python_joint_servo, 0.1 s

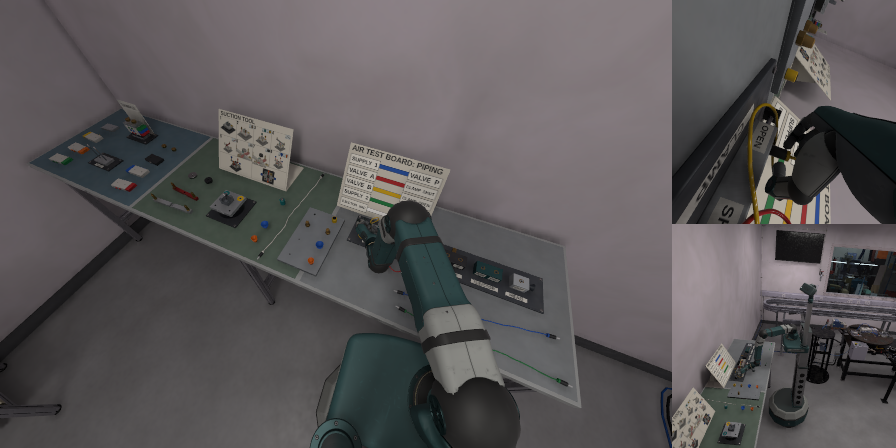R joints -25 84 91 -72 -70, 650 241 918, 91 -21 -37, 27 95 14, 13, tips 17 27 107, 17 66 108, 6 44 69. Torso joints 858. Base. Head 18 55. Camera 9 195 1799, 55 18 -82, 31 -95 0
arm.servo_j([-0.430, 1.460, 1.584, -1.264, -1.224])
arm.gripper.move(0.013)
arm.move_thumb(0.017, 0.027, 0.107)
arm.move_index(0.017, 0.066, 0.108)
arm.move_middle(0.006, 0.044, 0.069)
torso.move(0.858)
base.move(0.000, 0.000, 0.000)
head.move(0.313, 0.958)

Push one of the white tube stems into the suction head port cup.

arm.move_index(0.018, 0.066, 0.108)
arm.move_middle(0.006, 0.044, 0.074)
base.move(0.000, 0.000, -0.001)
